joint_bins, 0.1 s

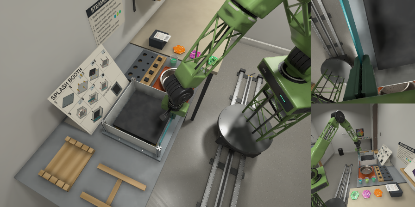R joints -14 42 110 -3 31 141, 789 171 171, -2 -3 -100, 82 -57 0, 2. Torso joints 728. Base. Camera 947 558 938, -10 -53 -84, -99 15 2

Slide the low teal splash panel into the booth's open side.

128 129 128 128 127 128 0 128 128 128 128
